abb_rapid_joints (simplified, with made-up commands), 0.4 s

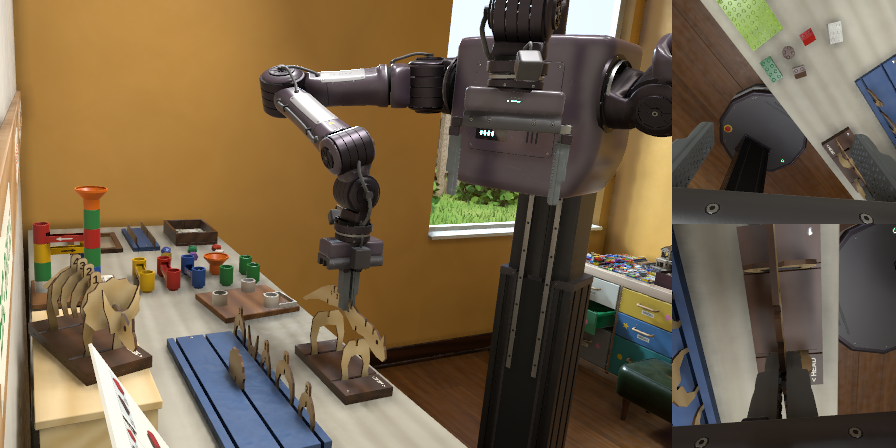R joints 82 51 -109 125 -72 -19 91, 330 -179 141, 1 0 -100, -95 32 -1, 4. L joints 150 28 -137 113 -59 42 -165, 442 158 413, 0 0 -100, 50 -87 0, 110. Torso joints 792. Camera 1110 506 512, -71 -67 -21, -69 72 7
T_ROB_R: MoveAbsJ [82.4,50.8,-109.2,124.8,-71.6,-18.6,90.8], v10, fine, tool0;
T_ROB_R: g_MoveTo 3.6;
T_ROB_L: MoveAbsJ [150.1,27.7,-136.9,113.4,-58.9,42.1,-164.9], v10, fine, tool0;
T_ROB_L: g_MoveTo 110.0;
Set_torso [791.7];

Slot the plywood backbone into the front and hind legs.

T_ROB_R: MoveAbsJ [81.0,50.4,-109.8,123.9,-70.3,-20.0,89.9], v30, fine, tool0;
T_ROB_R: g_MoveTo 0.0;
T_ROB_L: MoveAbsJ [150.1,27.8,-136.9,113.4,-58.9,42.0,-164.9], v10, fine, tool0;
